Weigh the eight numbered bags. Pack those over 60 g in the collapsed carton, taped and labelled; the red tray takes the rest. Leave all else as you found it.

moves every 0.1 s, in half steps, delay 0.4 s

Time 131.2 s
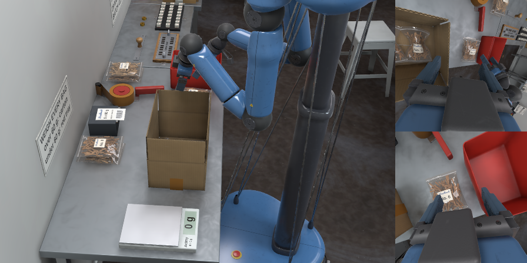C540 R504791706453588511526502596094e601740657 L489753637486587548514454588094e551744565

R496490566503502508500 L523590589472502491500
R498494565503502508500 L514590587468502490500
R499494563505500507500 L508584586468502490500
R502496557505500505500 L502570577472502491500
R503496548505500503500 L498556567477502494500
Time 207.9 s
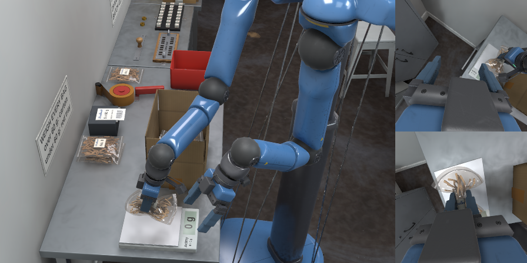C540 R462796512476597504514500599024e515730579 L500753467447582479464500593094e583744525

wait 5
R496496509
R468480542497500501500
R441464580496500503500
R432460602496500503500
R436460609496500503500
R443460612498500504500
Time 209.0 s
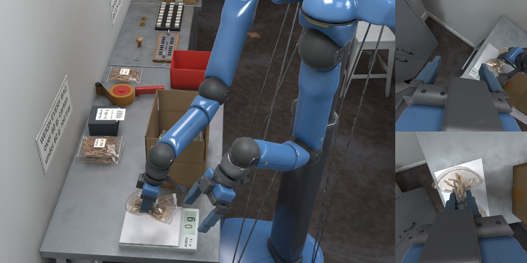C540 R461795513476597504514500599024e515731580 L500753467447582479464500593094e583744525

R446462614499500506500
R453464615499502506500
R460466618500502504500
R464470623502500505500
R471474626502500505500
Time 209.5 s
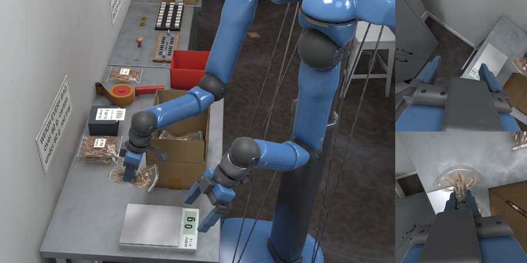C540 R445785539474596500514504599024e516737596 L500753467447582479464500593094e583744525

R479476628502500505500
R486476629502500505500
R492478630504500506500
R497482628
R504486629505502504500
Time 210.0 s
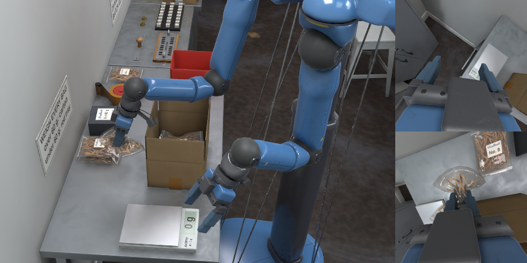C540 R434776572469595500514505599024e520741610 L500753466447582479464500593094e583744525

R510488630505502504500
R516490630505500503500
R521494630508500502500
R527496627507500499500
R533498628507500495500
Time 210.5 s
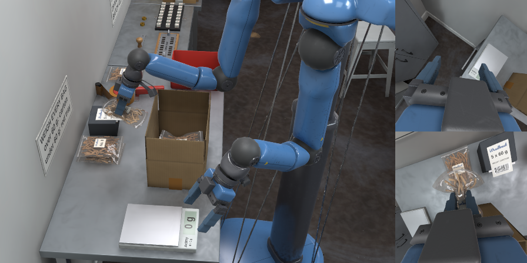C540 R432771608465594501514504599024e527743619 L500753467447582479464500593094e583744525

R539500626506498487500
R543504626505494480500
R548506624505494476500
R553508624506494474500
R556510621505494476500
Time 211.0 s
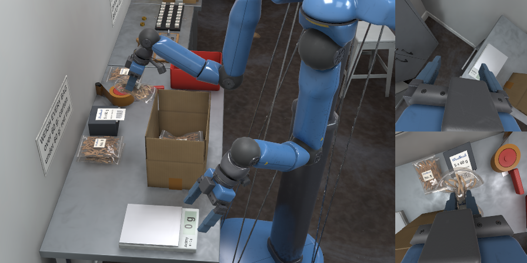C540 R439769643465593506513499599024e532744623 L500753467447582479464500593094e583744525

R559510620503496479500
R562512619504500487500
R563512618504500491500
R564514614504500493500
R565516612501502494500
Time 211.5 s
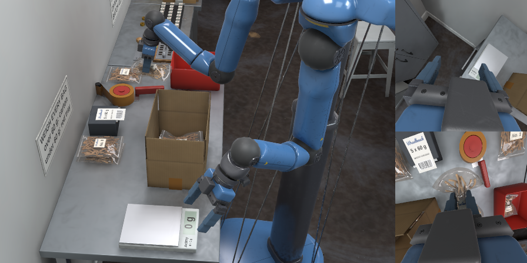C540 R453771677483598508506493600024e524742631 L500753467447582479464500593094e583744525

R568520611501502494500
R571522610499500493500
R572524607496500494500
R574528603496500494500
R575536597491500491500
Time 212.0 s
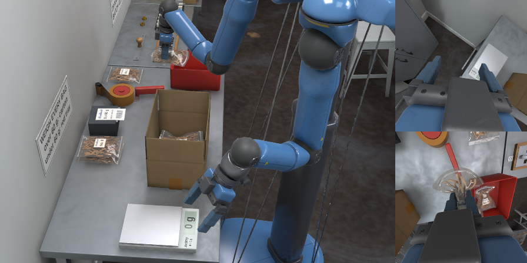C540 R471775708492599509506491599024e522740643 L500753467447582479464500593094e583744525

R571548586487500491500
R542570554
R513592520
R498598499
R495588497
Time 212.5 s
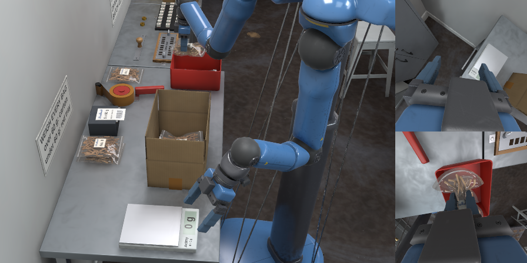C540 R491783737498600504505496600024e523733661 L500753467447582479464500593094e583744525

R495572497500500500500
R498554499500500500536
R499530502
hold
hold
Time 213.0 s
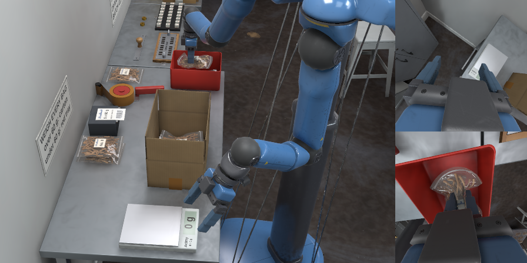C540 R497806744500600500505500600024e522728670 L500753467447582479464500593094e583744525

hold
hold
hold
hold
hold
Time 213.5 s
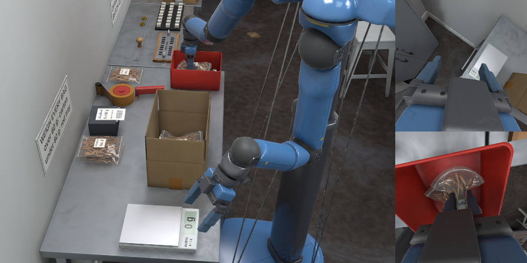C540 R496813744500600500505500600035e521725673 L500753467447582479464500593094e583744525

hold
hold
hold
hold
hold
